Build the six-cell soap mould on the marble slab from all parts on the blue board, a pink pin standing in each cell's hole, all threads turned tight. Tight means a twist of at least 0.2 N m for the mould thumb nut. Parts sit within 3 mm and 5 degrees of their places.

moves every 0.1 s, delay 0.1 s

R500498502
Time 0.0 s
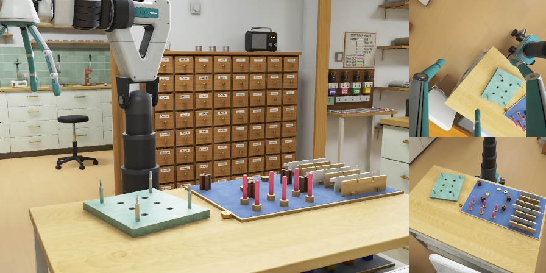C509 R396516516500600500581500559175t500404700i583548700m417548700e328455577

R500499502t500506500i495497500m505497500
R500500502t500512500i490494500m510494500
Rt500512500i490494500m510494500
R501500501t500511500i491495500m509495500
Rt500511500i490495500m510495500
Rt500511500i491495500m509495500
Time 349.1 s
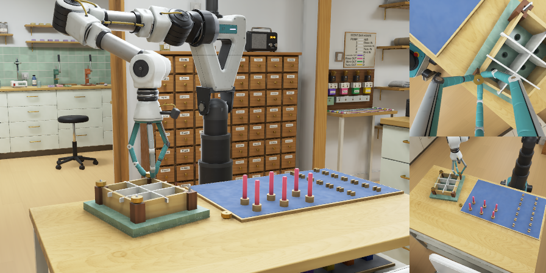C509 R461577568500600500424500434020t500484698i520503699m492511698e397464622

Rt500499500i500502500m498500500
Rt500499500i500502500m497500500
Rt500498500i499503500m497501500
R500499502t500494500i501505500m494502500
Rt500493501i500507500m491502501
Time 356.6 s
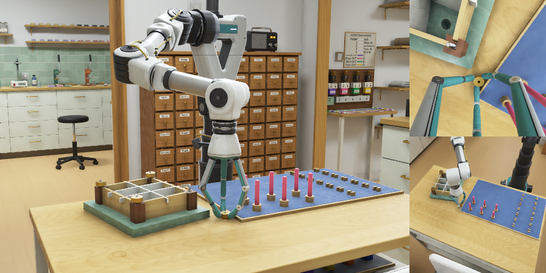C509 R512593528500600500588500548022t500485697i517507698m483507698e447501592

R500495501m516494495
R500490501
R500482501
R500473502
R499469502i484495495
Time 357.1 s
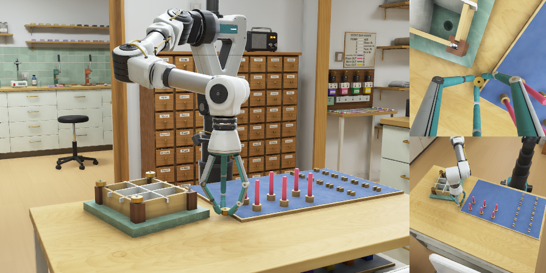C509 R512590528500600500588500548021t500485697i517507698m483507698e447500592

R500471501m516495495
R500479501
hold
R500494501501500500500
hold
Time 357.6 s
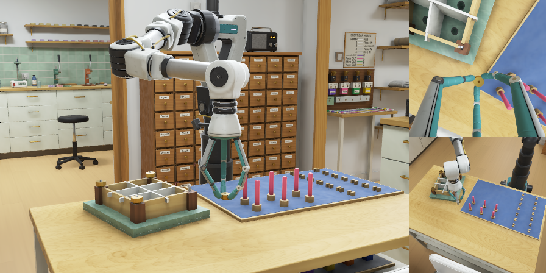C509 R512581528500600500588500548021t500485697i517507698m483507698e445496591

hold
hold
R497495502499492500500
R493492503499482500500
R487487503499469500500e487489501
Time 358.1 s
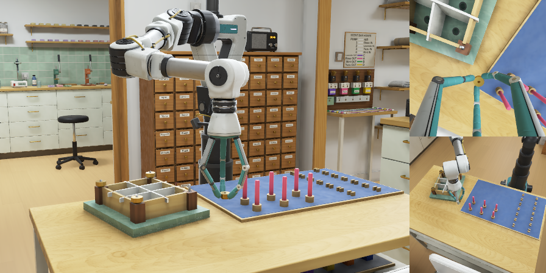C509 R511580528500600500586500552021t500485697i517507698m483507698e445496591

R483483504500458500500e484486502
R481481504500450500500e482484503
R481482504500447500500m517495495
R482483503500447500500i483495495
R483485503500447500500
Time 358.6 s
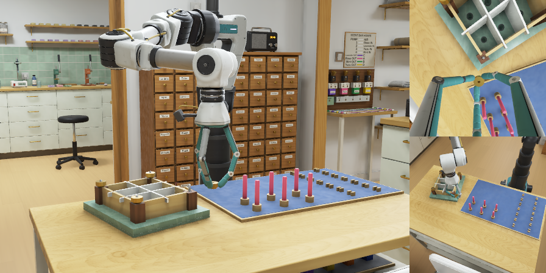C509 R504574529500600500535500594021t500485697i517507698m483507698e437490592

R484485503500446500500
R485486503500446500500
R485486503500449500500
R483487503500455500500i483495494
R481492504500470500500m517495494
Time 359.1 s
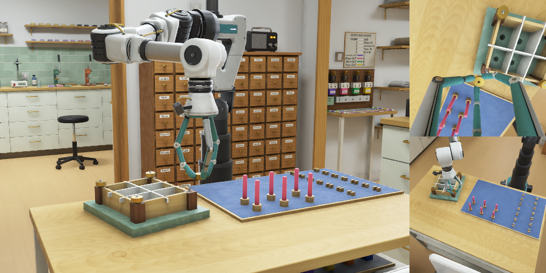C509 R497568530500600500457500590021t500486697i517507699m483507698e431486594

R481499504
R486507503
R493511502
R498509502
R500505502
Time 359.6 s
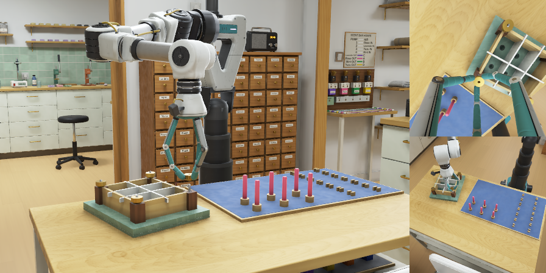C509 R490570531501600500441500580021t500486697i516508699m483507698e426485597

hold
hold
Rm518496494
hold
hold
R501501501500499500500t500504499
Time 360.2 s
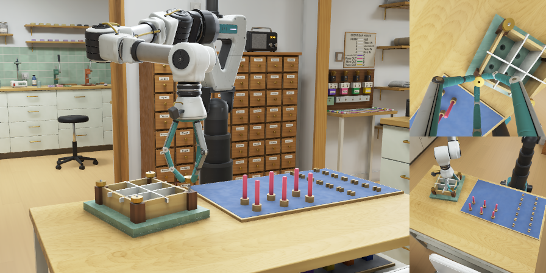C509 R490571531500600500441500581021t500486697i517508699m483507698e427486597

R501504501
R501507501i483496494
R501508501
R501508502
R500507502
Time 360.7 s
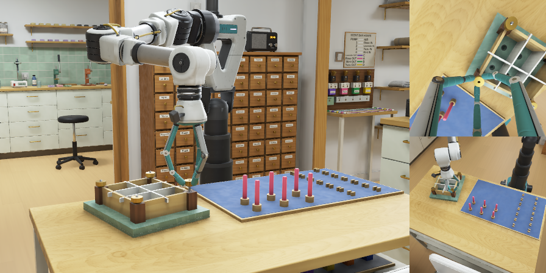C509 R491573530500600500440500580021t500486697i517508698m483507698e427486597

R500505502
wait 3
Rt500502499i491498497m509498497
Rt500499500i499500500m500500501
Ri501500500m499501500
Rt500498500i501501500m499501500
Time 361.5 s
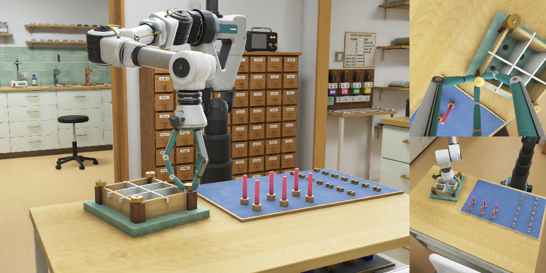C509 R491576531500600500440500580025t500484697i518508699m482508699e428487597

Rt500498500i501501500m499501499
Rt500497500i502502500m498501500
R500499501m498501500
Rt500498500m498501500
R499498502t500496501i501502500m499502500
R498497504t500495502i501502501m499503501
R498496504
Rt500497501
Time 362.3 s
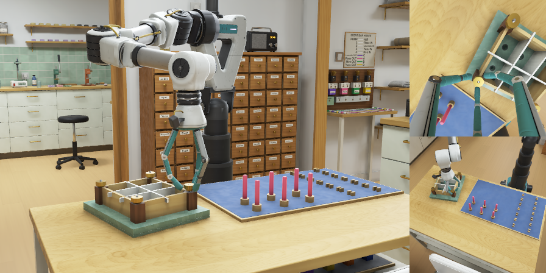C509 R490576531500600500440500580035t500477699i521512699m479511699e427487597

hold
R500498502
hold
hold
Rt500505500i495497500m505498500
Rt500510500i491495500m509495500
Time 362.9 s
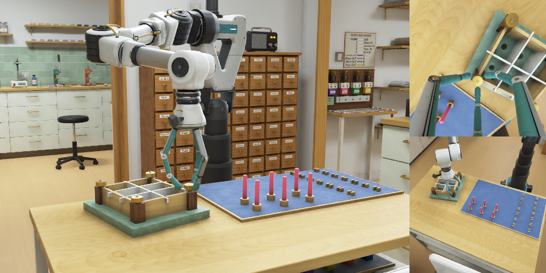C509 R490575531500600500440500580037t500475699i522512700m479512699e426487597

Rt500503500i495498499m504498499
Rt500507498i490495497m510494497
Rt500511496i485491494m515491494
Rt500513496i484490494m516491494
R500498501500505500500
R500498501500514500500
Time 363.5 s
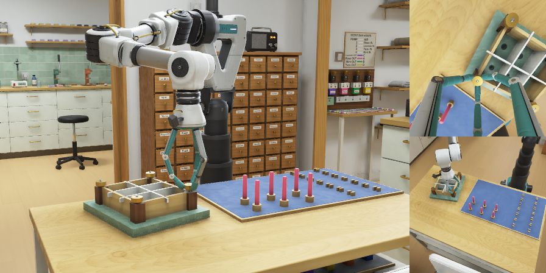C509 R490576531500600500440500580022t500482699i514508699m485508699e426487597

R500498501500531500500e501499499
R500498501500550500500
R500498501500564501500
R500498501500571501500i484492494m514489494
R500498501500573500500
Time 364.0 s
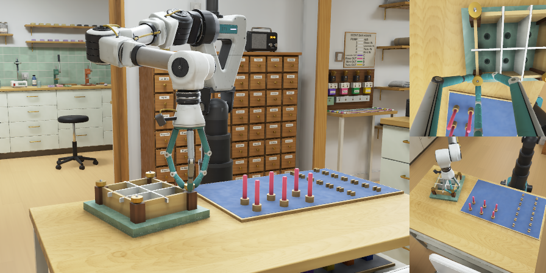C509 R490576531500600500499500600022t500483698i515508699m486510699e427487597

R500498501500574500500e500502501
R500498501500574500500
R500498501500573500500
R500498502500573500500
R500498502500573500500e501502500
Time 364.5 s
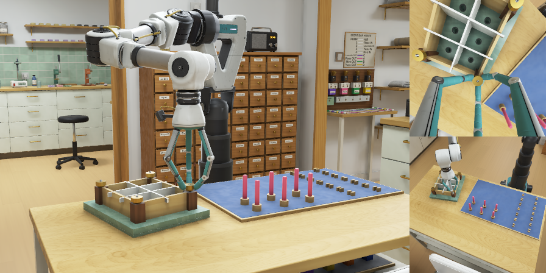C509 R490576531500600500589500545022t500483698i515508699m486509699e427488597

R500498501500574500500
R500498501500574500500
R500498502500574500500
R500498502500573500500
R500498502500573500500e502502499
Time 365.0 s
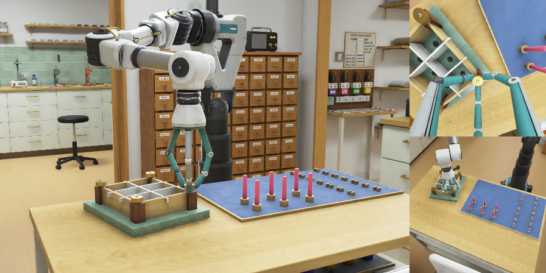C509 R490576531500600500580500440022t500483698i515508699m486509699e427489598

R500498502500574500500i483492494m513488495
R500498502500574500500
R500498502500574500500
R500498502500573500500
R500498502500573500500e501502500
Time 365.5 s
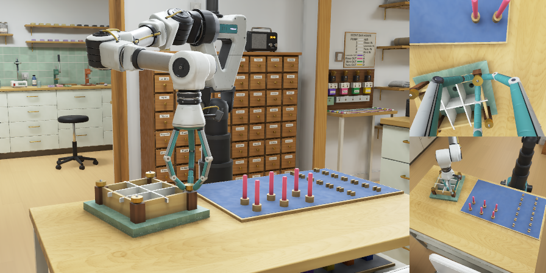C509 R490576531500600500481500402022t500483698i515508699m485509699e427490598

R500498502500573500500
R500498502500574500500
R500498502500574500500
R500498502500574500500
R500498502500560500500e500500500
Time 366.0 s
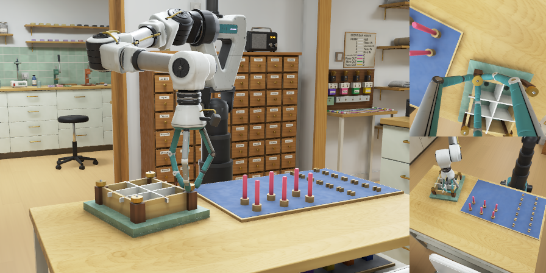C509 R490576531500600500404500474022t500482698i515508699m485508699e427492598

R500498502499537500500
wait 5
Ri485491494m514490494
hold
hold
R500497502500496500500t500506498i492496497m507495497
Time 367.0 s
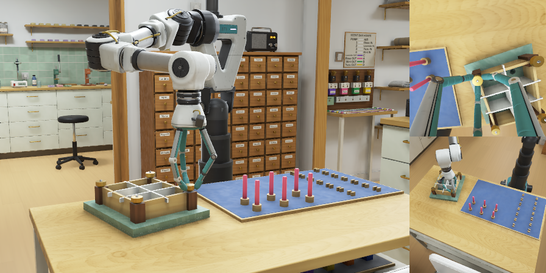C509 R490576531500600500401500517022t500482699i515508699m485508699e427492598

R500497502500492500500t500501500i499500500m500500501
R500497501500490500500t500499500i501501500m499500500
R500498501500487500500t500499500i501501500m499501500
R500498502500471500500t500498500i502501500m499501500
R501498502500452500500t500498500i502501500m498502500
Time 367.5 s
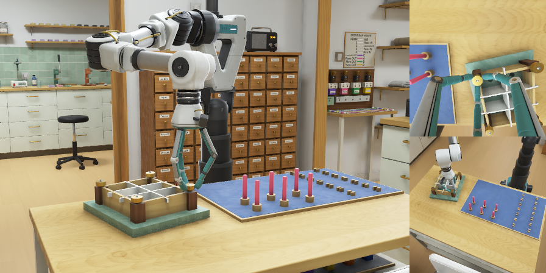C509 R490575531500600500400500503026t500480699i517510699m483509699e427492598

R501498502500437500500t500495500i505502500m495503500
R501499501500432500500t500497500i504502500
R500499501500431500500t500498500i503502500
R500499501500431500500
R500498502500431500500e500496499
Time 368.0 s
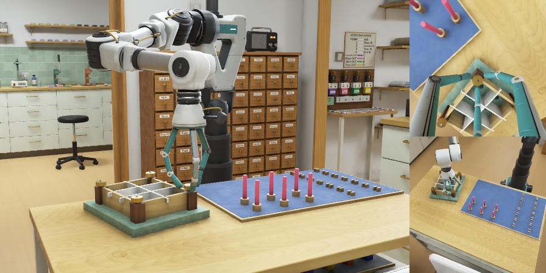C509 R490575531500600500439500421037t500475699i522512699m478512699e427491598

R500498502500430500500
R500498501500430500500
R500499501500430500500t500499500
R500499501500431500500
R501498502500431500500
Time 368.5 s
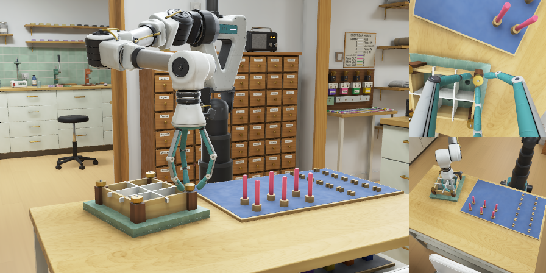C509 R490576531500600500539500408037t500475699i522512699m478512699e427490598

R500498502500431500500e500495499
R500498502500431500500
R500498501500431500500
R501499502500430500500
R501498501499430500500
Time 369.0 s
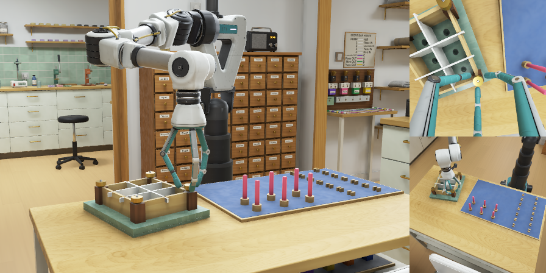C509 R490575531500600500599500488038t500474699i522512699m478512699e427488597

R501498501499430500500
R500498501500431500500
R500498502500431500500
R500499502500431500500e501497499
R500499502499431500500
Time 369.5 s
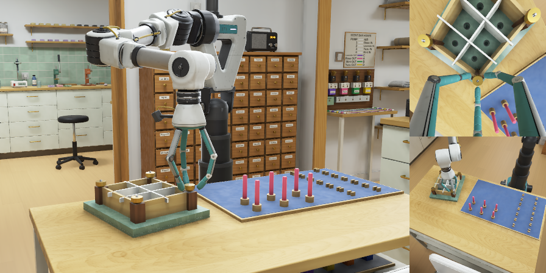C509 R490575531500600500560500580038t500474699i522512699m478512699e427488597

R500498501499431500500
R500498501500431500500
R500498501500430500500
R500499501500434500500
R500498502499454500500e500497499
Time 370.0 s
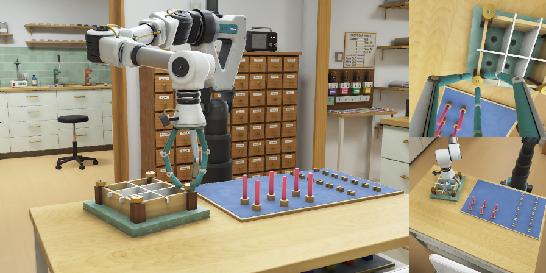C509 R490575531500600500460500592038t500474699i522512699m478512699e427487597

R500498502499477500500
R500498502500493500500
hold
R500499501500500500500
Rt500502500i498499500m502499500
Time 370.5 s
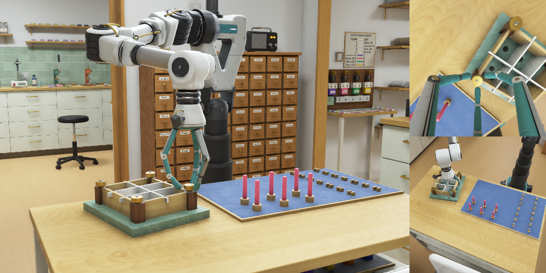C509 R490575531500600500434500575038t500474699i522512699m478512699e427486597

R501498501t500507500i493496500m507496500
Ri495497500m505497500
Rt500504499i494497498m506497498
Rt500500501i499499500m501499500
Rt500503500i501500500m499500500
Rt500503499i495497499m505497499
Rt500508497i488493496m512493496
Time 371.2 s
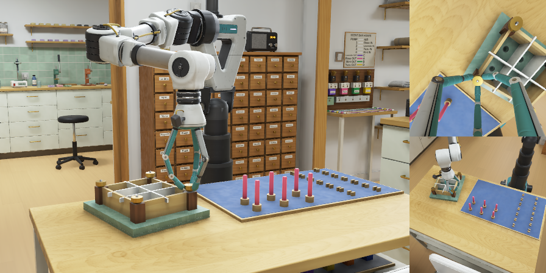C509 R490575531500600500434500575024t500482699i516509699m484509699e427486597

R500498501500501500500t500512496i483490494m517490494
R500498501500510500500
R501498501500521500500
R501498501500539500500
R501498501500554500500i484492494
R501498501500564500500m515490494
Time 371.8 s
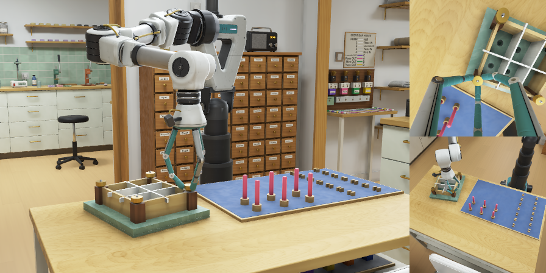C509 R490575531500600500460500592022t500483698i515508699m485509699e427487597

R500498501500567500500
R500498501500568500500e500500500
R501498501500568500500
R501498501500568500500
R501498501500568500500
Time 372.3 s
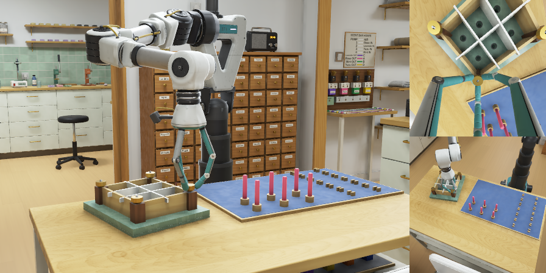C509 R490576531500600500557500582022t500483698i515508699m485509699e427487597

R500498501500568500500
R500498501500568500500
R500499501500568500500t500510497m514489494
R500498501500568500500e502501499
R500499501500568500500
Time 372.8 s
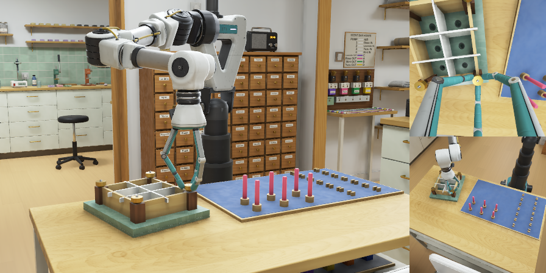C509 R490576531500600500600500494022t500483698i515508699m486509699e427489598

R500498501500569500500
R500499501500569500500
R500499502500568500500
R500498501500568500500
R500498502500568500500e502502499
